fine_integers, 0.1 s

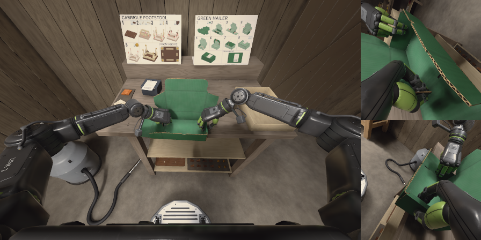R 479 -139 913, 1 1 -100, 3 100 1, 9, tips 17 41 122, 25 66 126, 7 65 125, -10 43 56, -22 41 51. L 538 84 879, 43 -2 -90, 4 100 0, 0, tips 14 -33 124, 22 -43 123, 6 -47 122, -10 -44 56, -22 -42 51. Base. Head 0 49. Camera 98 -1 1410, 66 0 -75, 0 -100 0
47859,-13851,91281,447,31298,122,938,1714,4125,12204,2499,6601,12603,705,6525,12528,-977,4323,5611,-2224,4148,5136,53760,8408,87932,492,26952,-129,0,1376,-3311,12366,2191,-4320,12308,552,-4677,12182,-984,-4416,5562,-2180,-4209,5077,0,0,0,-15,8508

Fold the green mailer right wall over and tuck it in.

47864,-13698,91105,986,31342,57,1521,1716,3602,12252,2483,6937,12614,708,6862,12538,-983,4339,5585,-2189,4150,5175,53861,8586,86915,461,27128,-115,0,2067,-7371,10179,1700,-2839,11422,463,-3375,11351,-1008,-4360,5648,-2122,-4137,5086,19,-5,-1,-4,8483
